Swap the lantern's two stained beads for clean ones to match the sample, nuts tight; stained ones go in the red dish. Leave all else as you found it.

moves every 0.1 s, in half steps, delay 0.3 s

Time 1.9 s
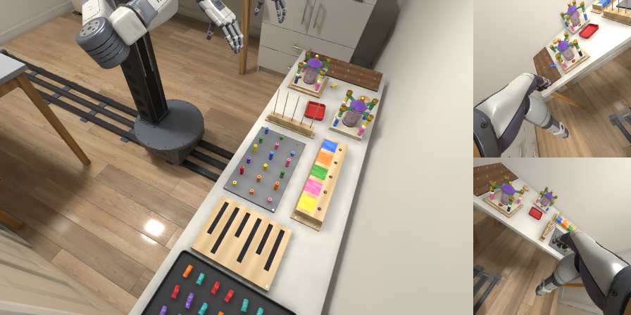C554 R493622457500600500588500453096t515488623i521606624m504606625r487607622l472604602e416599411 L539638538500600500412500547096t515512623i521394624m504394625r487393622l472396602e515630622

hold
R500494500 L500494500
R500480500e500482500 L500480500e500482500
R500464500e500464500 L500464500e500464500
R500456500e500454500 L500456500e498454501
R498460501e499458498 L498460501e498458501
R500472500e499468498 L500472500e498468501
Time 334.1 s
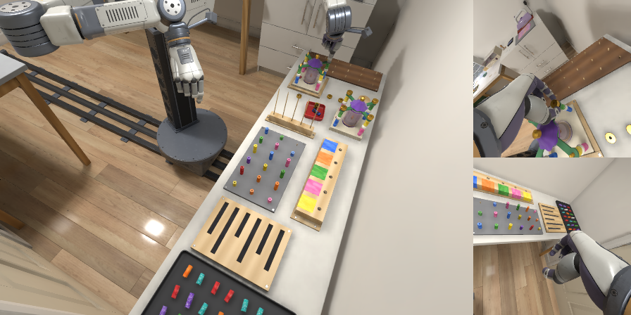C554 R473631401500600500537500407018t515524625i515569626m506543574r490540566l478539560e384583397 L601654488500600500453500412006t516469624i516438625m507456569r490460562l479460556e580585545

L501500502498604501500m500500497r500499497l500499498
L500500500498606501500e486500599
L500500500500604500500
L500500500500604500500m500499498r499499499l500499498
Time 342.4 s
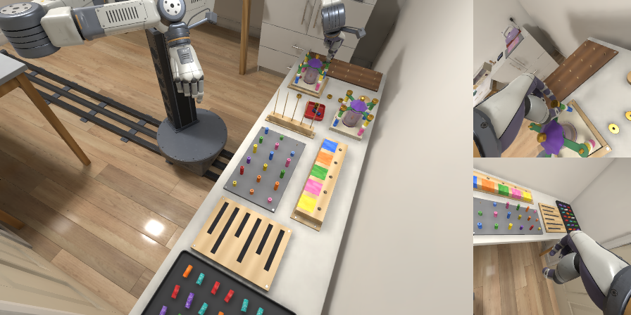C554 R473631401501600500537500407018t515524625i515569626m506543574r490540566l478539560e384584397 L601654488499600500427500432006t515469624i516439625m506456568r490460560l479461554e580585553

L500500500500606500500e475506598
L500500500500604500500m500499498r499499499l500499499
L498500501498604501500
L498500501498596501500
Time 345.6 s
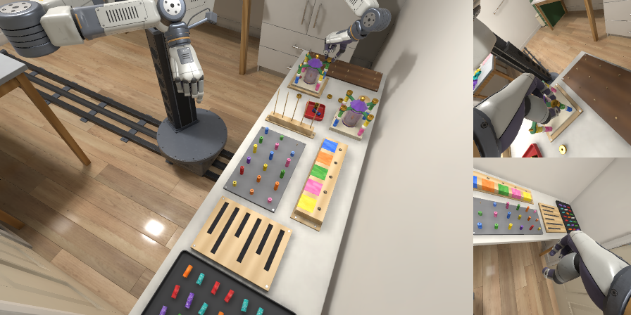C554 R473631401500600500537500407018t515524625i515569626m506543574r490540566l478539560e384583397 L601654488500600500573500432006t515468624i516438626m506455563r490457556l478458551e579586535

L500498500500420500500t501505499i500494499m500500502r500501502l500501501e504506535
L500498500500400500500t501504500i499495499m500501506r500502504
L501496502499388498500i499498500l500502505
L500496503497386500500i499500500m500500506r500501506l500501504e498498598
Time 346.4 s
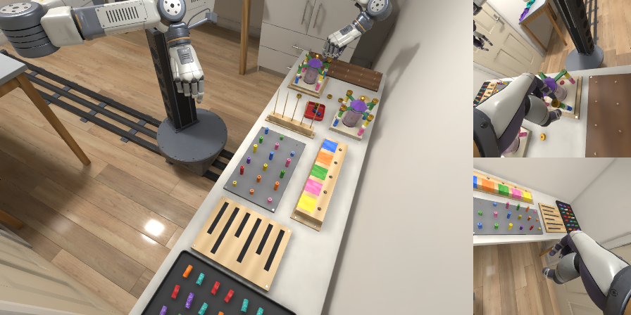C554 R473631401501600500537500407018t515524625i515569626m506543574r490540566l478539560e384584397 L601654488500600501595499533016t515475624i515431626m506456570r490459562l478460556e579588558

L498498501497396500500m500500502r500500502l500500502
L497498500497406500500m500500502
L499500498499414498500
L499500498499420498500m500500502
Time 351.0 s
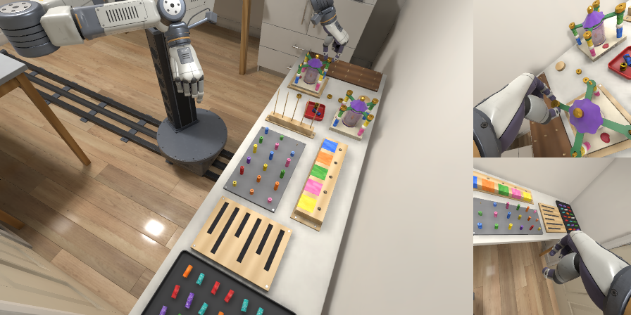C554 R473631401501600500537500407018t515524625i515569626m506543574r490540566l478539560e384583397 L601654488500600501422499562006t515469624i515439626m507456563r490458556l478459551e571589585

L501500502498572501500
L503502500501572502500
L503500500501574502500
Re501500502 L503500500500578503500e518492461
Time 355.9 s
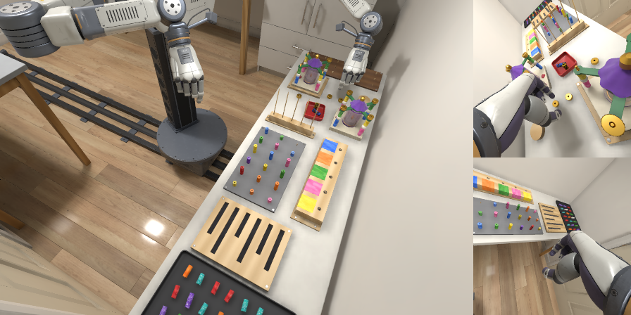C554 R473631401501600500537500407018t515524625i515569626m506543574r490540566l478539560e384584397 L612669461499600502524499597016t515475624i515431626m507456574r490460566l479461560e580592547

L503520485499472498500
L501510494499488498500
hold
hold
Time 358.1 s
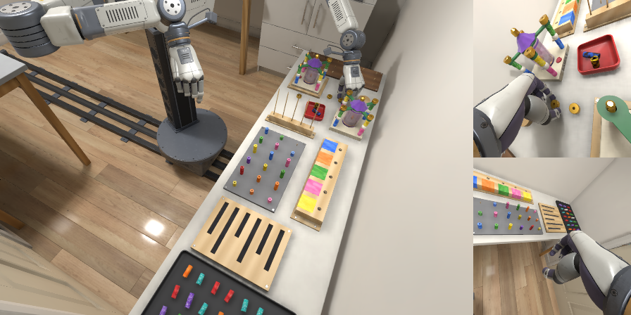C554 R473631401500600500537500407018t515524625i515569626m506543574r490540566l478539560e384584397 L614680455500600500482500598009t515471625i515438626m507456574r490460566l479461560e580592543

Lt503482494i503516494l501500497
Lm500500497r500500497
Lt502483495m500500497r500500497l501499497
Lm500500497
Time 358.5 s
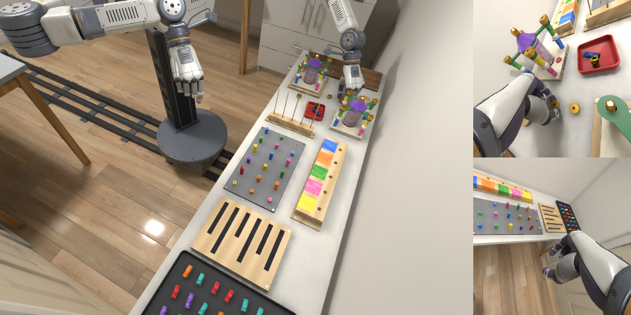C554 R473631401500600500537500407018t515524625i515569626m506543574r490540566l478539560e384584397 L614680455500600500482500598007t515470624i516440625m507456572r490460564l479461557e580592543

Lm500500497r500500497l500500498
L502498499m500500497r500500497l500500498
L500494500
L500486500m500500497r500499497l500499498
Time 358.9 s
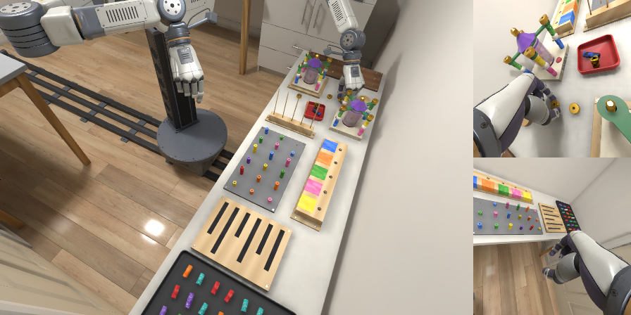C554 R473631401500600500537500407018t515524625i515569626m506543574r490540566l478539560e384584397 L614680455500600500482500598007t515470624i516440625m507456568r490460561l479460554e580592543

L500476500
L500464500500498500500m500500497
L498454501500496500500m500499498r499499499l500499499e501478517
L494442502500488500500e500472526
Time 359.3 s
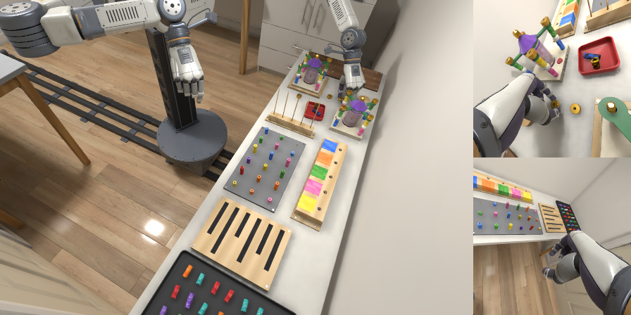C554 R473631401500600500537500407018t515524625i515569626m506543574r490540566l478539560e384584397 L614677455500600500482500598007t515470624i516440625m507456565r490459557l479460552e580590544

L489432506500474500500e499462531
L486432508501462502500t503483495r500499499e496458536
L482440509501454502500e496472534
L482454509501450502500e498492527
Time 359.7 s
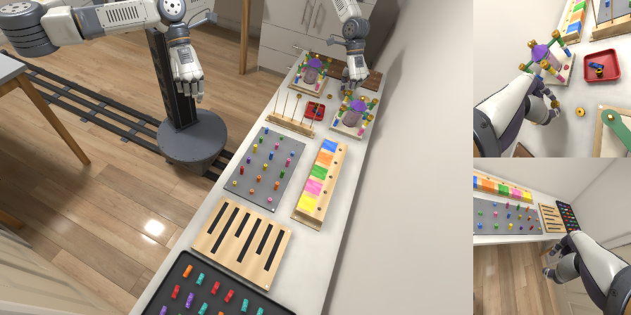C554 R473631401500600500537500407018t515524625i515569626m506543574r490540566l478539560e384583397 L613666456500600500473500596007t515470624i516440625m507455563r490458557l478459551e580584549

L482456509500442500500e498502524
L477460513500428500500e500506513
L472462517500416500500
L470466516500408500500
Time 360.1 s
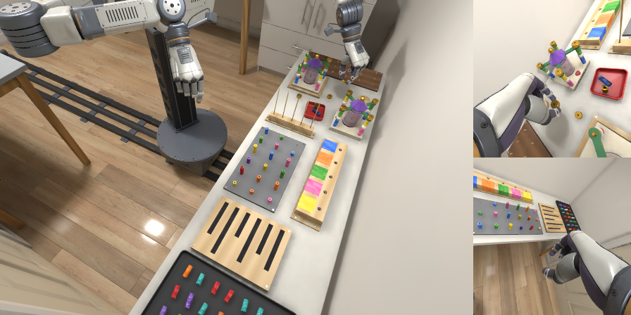C554 R473631401501600500537500407018t515524625i515569626m506543574r490540566l478539560e384584397 L609655458499600501441499581007t516470624i516440625m507455563r490458556l478459551e579581555

L467472516502404499500
L467478516502402499500e498480433
L467484516503402500500e496482427
L465486517501402502500e491478421
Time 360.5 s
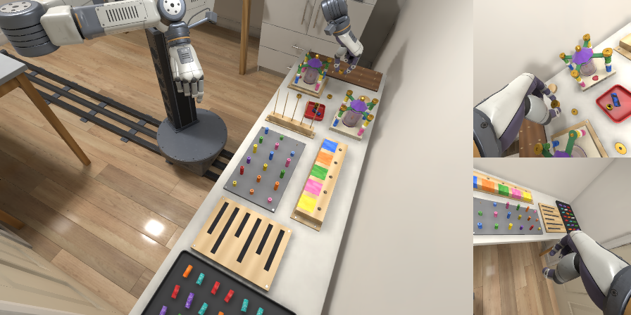C554 R473631401500600500537500407018t515524625i515569626m506543574r490540566l478539560e384583397 L603647461500600500405500530007t516470624i516440625m507455563r490458556l478459551e579580551

L465492517501404502500e489484425
L468496517503406500500e489494430
L468502517502412503500
L474512513502430503500e492510458
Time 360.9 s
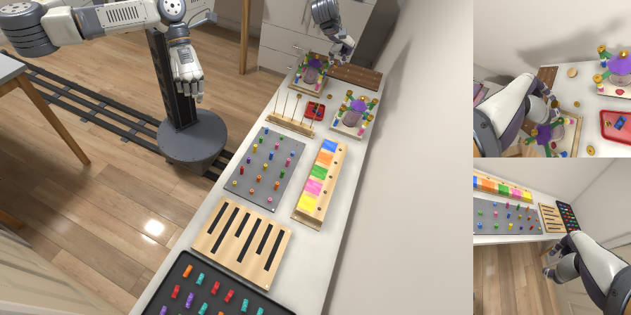C554 R473631401500600500537500407018t515524625i515569626m506543574r490540566l478539560e384584397 L596644465501600499408500461007t516470624i516440625m507455563r490458556l478459551e578576536

L482518509501452502500e491496466
L489520506501474502500e494494479
L497518502501488502500
L498514501
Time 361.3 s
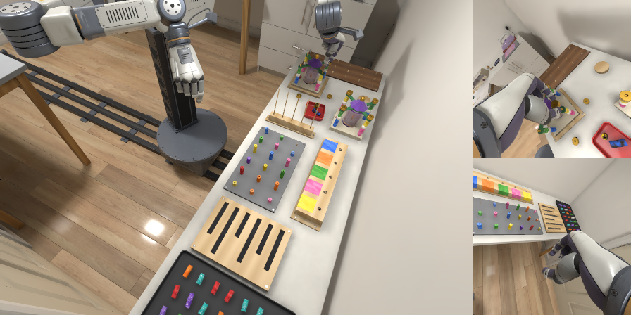C554 R473631401500600500537500407018t515524625i515569626m506543574r490540566l478539560e384584397 L591646468500600500438500421007t517470624i516440625m507455563r490458556l478459551e577577527

hold
L500502500
hold
hold
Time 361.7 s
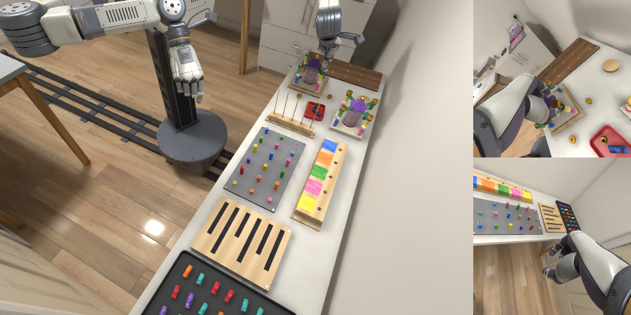C554 R473631401500600500537500407018t515524625i515569626m506543574r490540566l478539560e384583397 L590648468500600500443500418007t517470624i516440625m507455563r490458556l478459551e576577525

hold
L500504500
L498510501
L498514501
L500516500
L500514500
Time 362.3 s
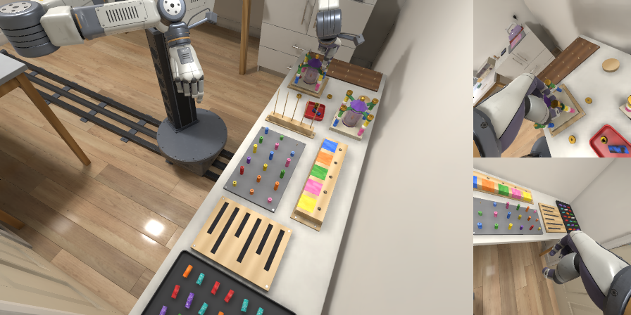C554 R473631401500600500537500407018t515524625i515569626m506543574r490540566l478539560e384583397 L590650468500600500442500418007t517470624i516440625m507455563r490458556l478459551e576578525

L500512500
hold
L500504500
hold
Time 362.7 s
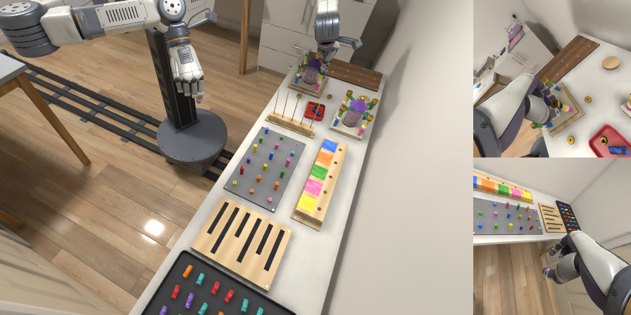C554 R473631401500600500537500407018t515524625i515569626m506543574r490540566l478539560e384583397 L590653468500600500442500418007t517470624i516440625m507455563r490458556l478459551e576579525

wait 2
L500502500
L500504500
L500506500
L500506500
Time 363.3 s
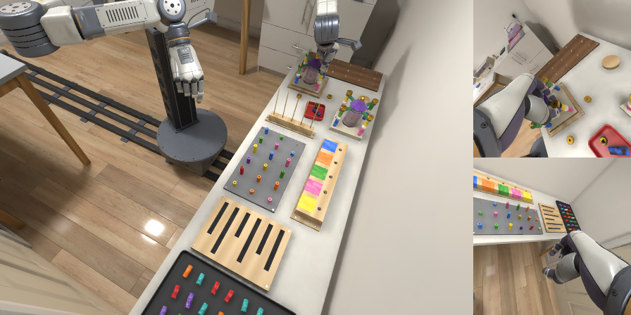C554 R473631401500600500537500407018t515524625i515569626m506543574r490540566l478539560e384583397 L590653468500600500442500418007t517470624i516440625m507455563r490458556l478459551e576579525

L500504500
L500502500499504498500
L500502500500524500500
L502502499500548500500
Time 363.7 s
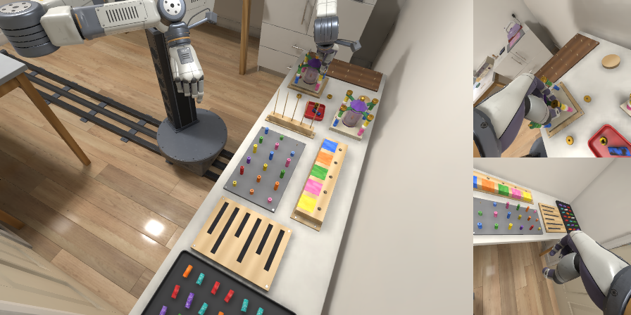C554 R473631401500600500537500407018t515524625i515569626m506543574r490540566l478539560e384583397 L590654468500600500442500418007t517470624i516440625m507455563r490458556l478459551e576580525

L502502499500574500500e509482547
L503502500500594500500
L502502499500604500500e509484577
L502502499498604501500t500483494i502515495r500499500
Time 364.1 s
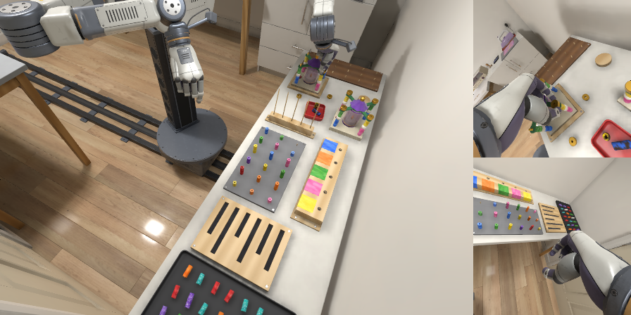C554 R473631401501600500537500407018t515524625i515569626m506543574r490540566l478539560e384583397 L590654468500600500425500434007t517470624i516440625m507455563r490458556l478459551e578578530

L502502499498604501500
L502502499500604500500e502526603
L502502499500606500500
L502502499500604500500
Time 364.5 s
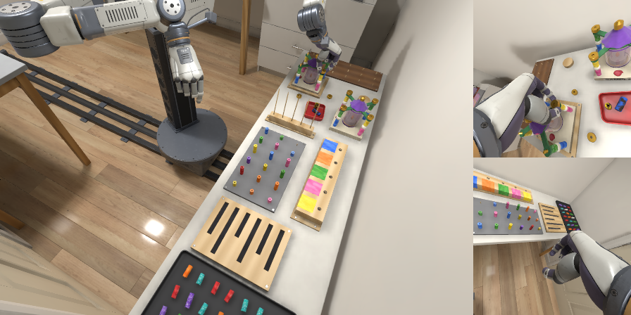C554 R473631401501600500537500407018t515524625i515569626m506543574r490540566l478539560e384584397 L590654468500600500400500502007t517470624i516440625m507455563r490457556l478459551e579577548

L502502499498594501500
L502502499498584501500
L502502499498576501500e494500525
L502502499500570500500
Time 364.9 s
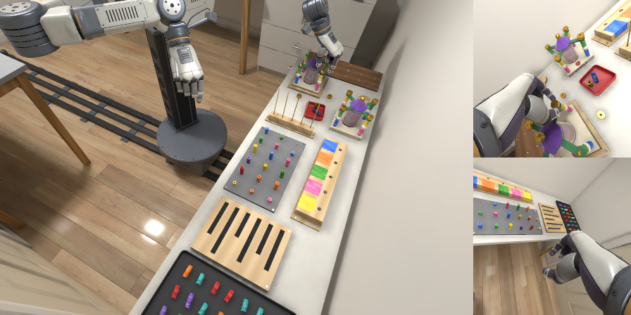C554 R473631401501600500537500407018t515524625i515569626m506543574r490540566l478539560e384584397 L590654468500600501428500570007t517469624i516440625m507455563r490457556l478459551e578582566

L502502499500566500500
L502502499500566500500
L502502499500566500500
L502502499500570500500
